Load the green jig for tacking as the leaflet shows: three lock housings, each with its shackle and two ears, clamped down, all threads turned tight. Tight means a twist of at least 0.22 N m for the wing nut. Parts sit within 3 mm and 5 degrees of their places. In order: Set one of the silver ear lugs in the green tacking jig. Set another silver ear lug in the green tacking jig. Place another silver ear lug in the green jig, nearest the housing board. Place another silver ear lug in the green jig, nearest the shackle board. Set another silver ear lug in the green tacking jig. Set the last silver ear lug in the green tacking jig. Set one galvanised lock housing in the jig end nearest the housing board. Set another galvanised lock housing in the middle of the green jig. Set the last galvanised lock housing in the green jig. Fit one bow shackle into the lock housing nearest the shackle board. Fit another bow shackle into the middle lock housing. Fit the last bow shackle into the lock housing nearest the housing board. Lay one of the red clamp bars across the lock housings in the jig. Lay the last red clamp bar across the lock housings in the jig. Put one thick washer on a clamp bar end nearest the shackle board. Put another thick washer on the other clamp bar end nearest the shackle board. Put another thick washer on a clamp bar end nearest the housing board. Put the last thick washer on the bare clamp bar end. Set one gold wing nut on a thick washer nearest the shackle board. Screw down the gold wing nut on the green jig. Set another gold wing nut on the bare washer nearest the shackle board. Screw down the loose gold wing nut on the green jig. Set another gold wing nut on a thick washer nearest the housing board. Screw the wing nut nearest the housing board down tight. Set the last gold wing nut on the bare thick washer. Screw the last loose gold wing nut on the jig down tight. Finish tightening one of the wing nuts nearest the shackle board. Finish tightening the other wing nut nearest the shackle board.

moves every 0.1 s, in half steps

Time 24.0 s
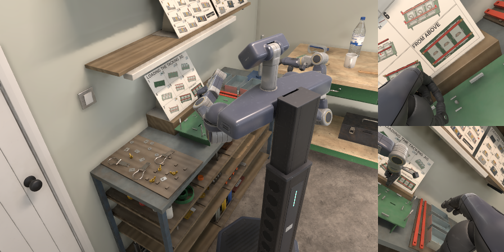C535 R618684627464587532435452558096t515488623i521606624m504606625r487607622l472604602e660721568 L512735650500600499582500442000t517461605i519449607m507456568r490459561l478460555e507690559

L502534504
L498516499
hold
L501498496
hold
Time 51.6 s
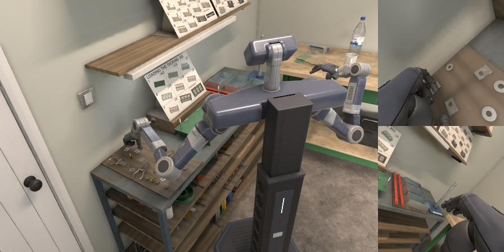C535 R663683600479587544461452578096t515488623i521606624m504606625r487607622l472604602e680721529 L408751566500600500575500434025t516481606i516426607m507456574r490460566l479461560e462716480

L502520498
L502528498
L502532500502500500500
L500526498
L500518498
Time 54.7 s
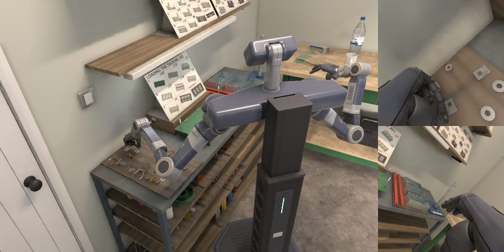C535 R663683600479587544461452578096t515488623i521606624m504606625r487607622l472604602e680721529 L408751566500600500575500434000t517461606i519449608m507456573r490460565l479461559e462716480

L525410507500518500500m500500497r500500497l500499498e475456495
L540408512500524500500m500500497l500499498e475454495
L556414517500530498500r500499498e478460500
L569428524500534498500e481470504
L578442528500536500500e484476509
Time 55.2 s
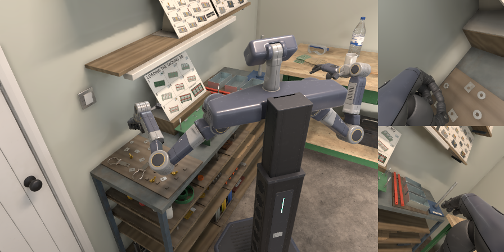C535 R663683600479587544461452578096t515488623i521606624m504606625r487607622l472604602e680721529 L419728570500600500559500419000t518461606i520449608m507456569r490459561l478460555e456705480

L587458534500538500500e487486516
L592470539500542500500e486488522
L592480541500544498500e486492528
L591488545500544498500e487496536
L590492549500546500500e485496544
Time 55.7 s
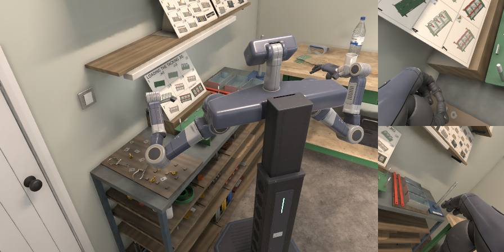C535 R663683600479587544461452578096t515488623i521606624m504606625r487607622l472604602e680721529 L443719580500600500525500403000t518461606i520449608m507456569r490459561l478460555e452702486

L589496552500546500500e484496552
L587498556500544498500e484494560
L584500560500544498500e486494569
L581500563502544500500e491492576
L578502567502540500500e494490580
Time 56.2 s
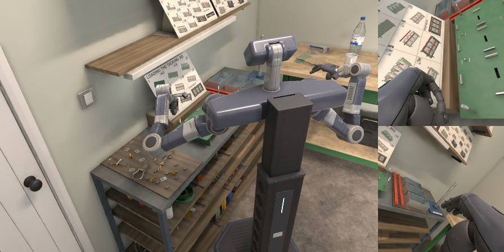C535 R663683600479587544461452578096t515488623i521606624m504606625r487607622l472604602e680721529 L468718598500600500478500402000t518461606i520449608m507456569r490459561l478460555e448700504

L574506570500536500500e499490586
L571512571500534498500e507494589
L567520574502532498500i500501499e514498584
L561532573502528500500t500499499
L549546561502522500500
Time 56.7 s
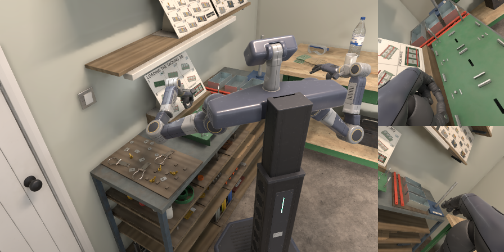C535 R663683600479588544461452579096t515488623i521606624m504606625r487607622l472604602e680721529 L487723618500600500449500414000t518461606i520449608m507456569r490459561l478460555e451698528

L534562544500514500500
L518562524500506500500
L506550509502502498500
L500532500t500498499i500502499
L498514498502500500500
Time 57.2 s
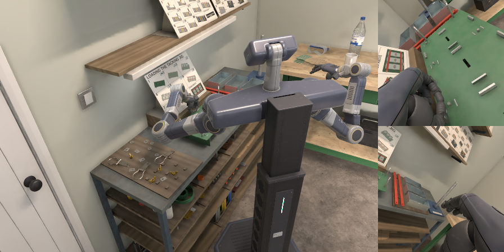C535 R663683600479587544461452578096t515488623i521606624m504606625r487607622l472604602e680721529 L492737625501600500443500418000t518461606i519449607m507456569r490459561l478460555e455705533

hold
L500498498
hold
L501488496t500500499i500499500e496488501
L499472496t500508502i499490501m500500502r500500502l500500501
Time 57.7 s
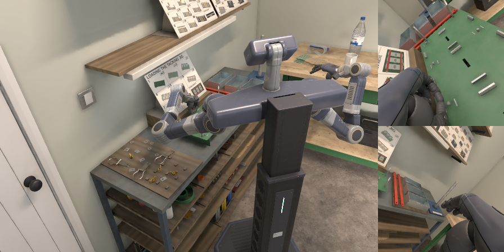C535 R663683600479587544461452579096t515488623i521606624m504606625r487607622l472604602e680721529 L492737625500600500443500418000t517461606i519449607m507456569r490459561l478460555e455705533

L494456491t499516502i497480501r500501503l500500502
L485442483500502500500t499518501i497478500m499499503r500502503
L468442467500504500500t499513500i498486499m499500504r500500502l500500502
L451456449500506500500r500500502
L438474435500508500500t500502499m500501502e480494445
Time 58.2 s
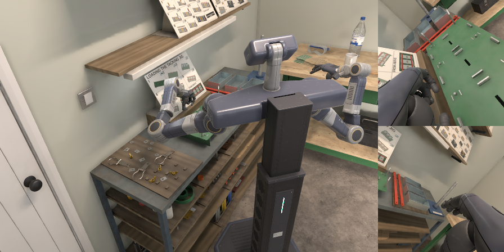C535 R663683600479587544461452579096t515488623i521606624m504606625r487607622l472604602e680721529 L484724617500600501440501420025t516481607i516425607m506456574r490460565l478460558e451700528

L429486427498508500500l500500501e482500435
L427494424498510500500l501501501e489506435
L429500425500512500500l501501501e494508436
L427500424500512500500e498508438
L428500422498512500500e499502445
